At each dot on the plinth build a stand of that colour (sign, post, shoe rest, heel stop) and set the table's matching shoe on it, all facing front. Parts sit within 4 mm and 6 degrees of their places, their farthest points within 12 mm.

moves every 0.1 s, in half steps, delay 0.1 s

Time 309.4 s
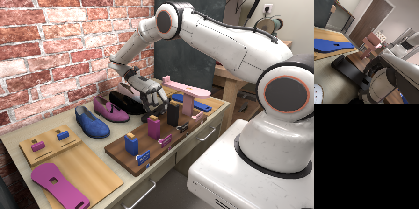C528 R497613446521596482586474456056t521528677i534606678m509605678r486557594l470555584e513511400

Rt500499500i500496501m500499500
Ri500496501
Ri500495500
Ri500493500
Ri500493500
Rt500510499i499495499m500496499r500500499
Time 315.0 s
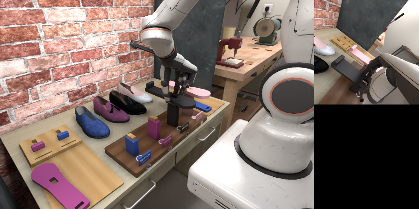C528 R516580420499600502565499576050t521530677i534600678m509602678r485561579l469560572e562449343

hold
R502498500
hold
hold
hold
R502498500
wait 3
R502504502500500498500
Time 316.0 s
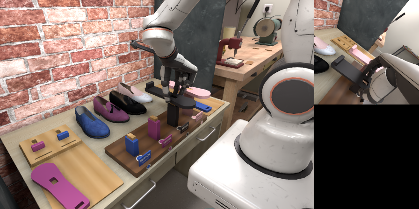C528 R516580420498600503564499577050t521530677i534600678m509602678r485561579l469560572e562448343

R502510502
R500510502498500498500
R500508500
R502506500
R502506500
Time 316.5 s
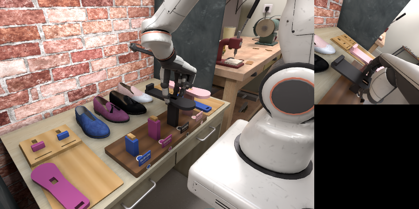C528 R516582420500600502564499577050t521529677i534600678m509602678r485561579l469560572e559449345

R502506500
R502508500
hold
Rt504530493
hold
